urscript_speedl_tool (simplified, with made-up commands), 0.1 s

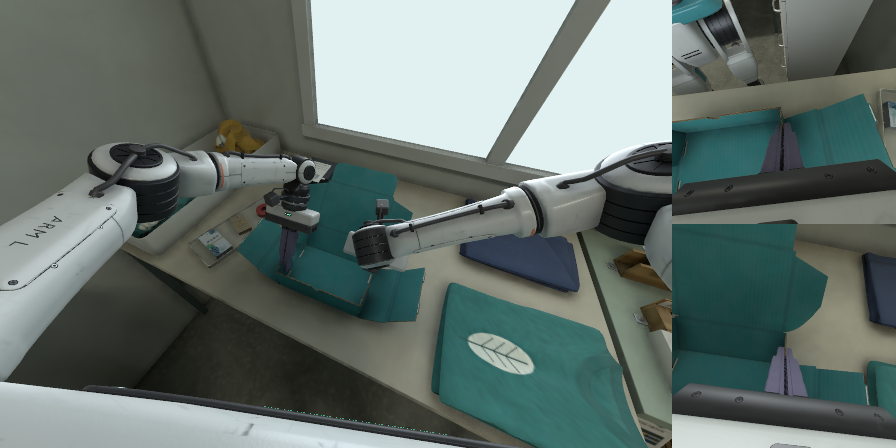R 115 512 340, 21 84 50, 92 0 -38, 2. L -139 531 318, -21 84 -50, -92 0 38, 2. Base. Head 7 49. Camera 580, 0 75 66, 100 0 0

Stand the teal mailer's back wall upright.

right: speedl(in_tool([0.036, -0.002, 0.015, -0.01, -0.63, 0.03]), a=5)
right: rq_move(171)
left: speedl(in_tool([0.000, 0.000, 0.000, 0.00, 0.00, 0.00]), a=5)
left: rq_move(254)
set_base([0.000, 0.000, 0.00])
set_head([0.00, 0.00])
